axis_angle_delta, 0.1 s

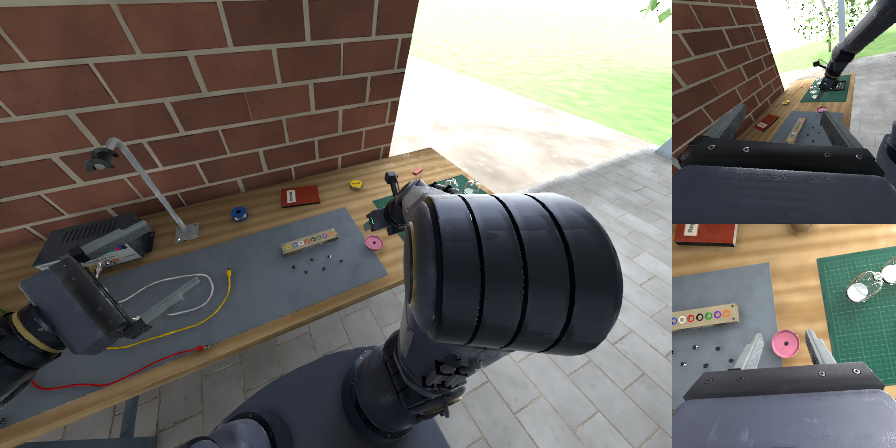R 405 -315 94, 53 -3 -85, -6 -100 0, 61. L 315 132 302, 50 -86 -7, -81 -44 -38, 110. Camera 44 -30 582, 62 -26 -74, -39 -92 0

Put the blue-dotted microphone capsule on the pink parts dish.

right position: 0.0 -0.1 1.3; rotation: 0.61 0.59 -0.52 0.2
left position: 0.0 0.0 0.0
